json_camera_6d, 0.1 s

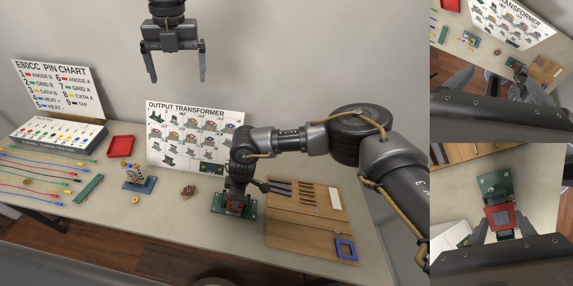R 78 201 699, 0 67 75, -20 73 -65, 58. L -92 -166 472, 0 67 74, 100 -3 2, 110. Base. Camera 739, 0 -67 -74
{"right": {"position": [0.078, 0.201, 0.699], "rotation": [0.980, 0.149, -0.133, -0.199, 0.731, -0.652], "gripper": 0.058}, "left": {"position": [-0.092, -0.166, 0.472], "rotation": [-0.038, -0.744, 0.667, 0.999, -0.030, 0.024], "gripper": 0.110}, "base": [0.000, 0.000, 0.000]}

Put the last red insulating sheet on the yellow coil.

{"right": {"position": [0.078, 0.203, 0.701], "rotation": [0.980, 0.149, -0.133, -0.200, 0.732, -0.651], "gripper": 0.053}, "left": {"position": [-0.092, -0.166, 0.472], "rotation": [-0.038, -0.744, 0.667, 0.999, -0.030, 0.024], "gripper": 0.110}, "base": [0.000, 0.000, 0.000]}
